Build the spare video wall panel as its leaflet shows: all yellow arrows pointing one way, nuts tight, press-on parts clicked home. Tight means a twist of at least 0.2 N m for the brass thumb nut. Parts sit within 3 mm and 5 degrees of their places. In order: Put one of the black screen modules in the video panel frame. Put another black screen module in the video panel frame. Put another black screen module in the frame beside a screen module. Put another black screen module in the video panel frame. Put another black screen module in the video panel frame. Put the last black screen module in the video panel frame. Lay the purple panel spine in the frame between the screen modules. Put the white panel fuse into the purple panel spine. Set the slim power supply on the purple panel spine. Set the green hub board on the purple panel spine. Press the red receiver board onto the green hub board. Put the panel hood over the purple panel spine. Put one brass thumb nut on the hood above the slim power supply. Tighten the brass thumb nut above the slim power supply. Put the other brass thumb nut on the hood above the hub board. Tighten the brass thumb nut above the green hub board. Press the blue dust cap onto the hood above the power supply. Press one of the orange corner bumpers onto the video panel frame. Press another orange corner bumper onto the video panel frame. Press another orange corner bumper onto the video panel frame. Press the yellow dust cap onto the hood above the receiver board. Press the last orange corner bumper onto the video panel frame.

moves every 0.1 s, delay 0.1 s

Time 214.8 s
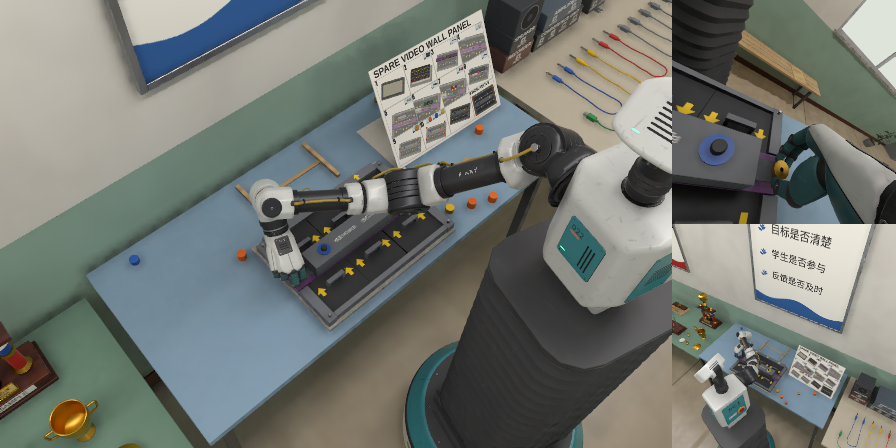C556 R471827433500600500538500408018t515529624i523562624m506561625r490543556l478542551e537773454

R501501500
R501501500
R501501500500503500500
R501501500501520500500
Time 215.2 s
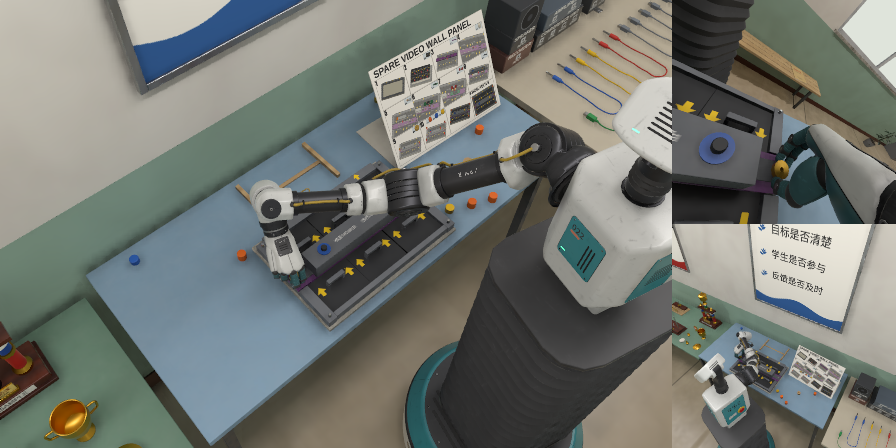C556 R471828433500600500537500407018t515529624i523563625m506561625r490543556l478542551e537773454

R501499501501539500500
R502498501500548500500
R502498501499549500500t502518495
R502498500499549501500
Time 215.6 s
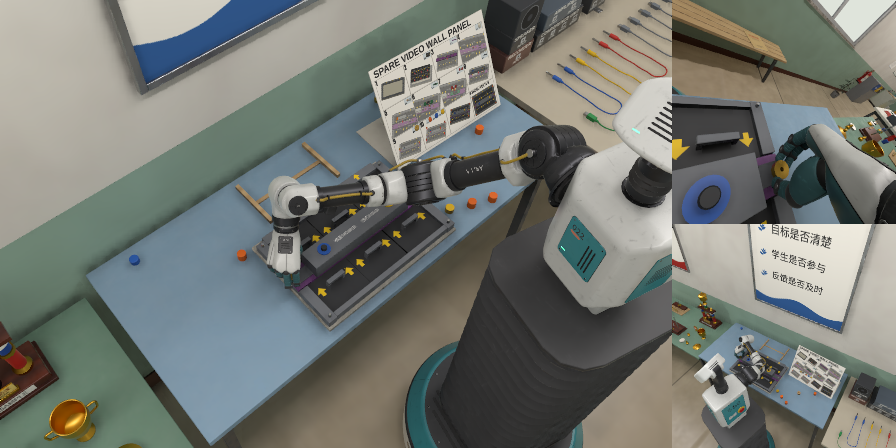C556 R471828433501600500476501403018t514529624i523563625m506562625r490543556l478542551e552781469

R502498500500548501500
R502498499500548501500
R502498499500548500500
R502498499500550500500
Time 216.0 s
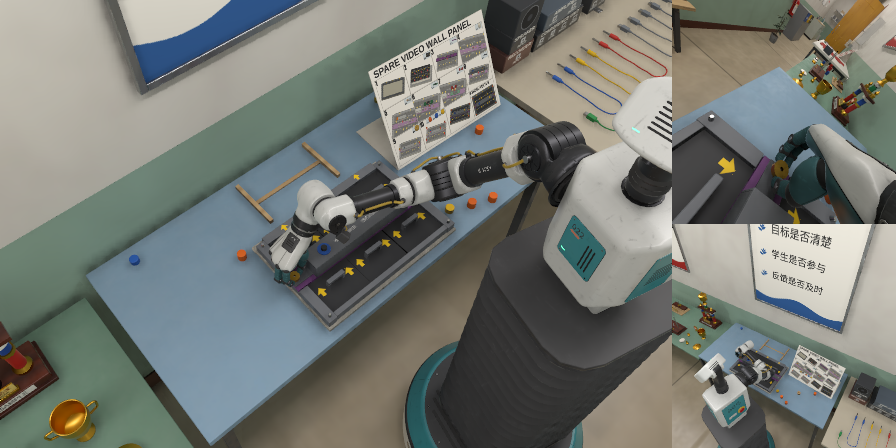C556 R471828434501600500420501440018t515529624i524563625m506562625r490543556l478542551e565788472

R501499499500551501500
R501498499501553501500
R501498499501555500500
R501499499501558500500
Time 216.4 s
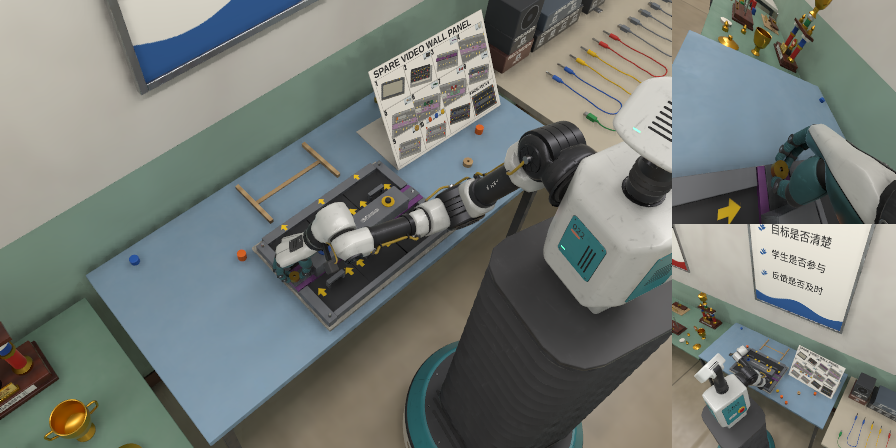C556 R471829434501600499401501511018t515529624i524563625m507561625r490543556l478542551e570796454

R501498499501560500500
R501498499501561500500
R501499499501562500500
R501498499501562500500
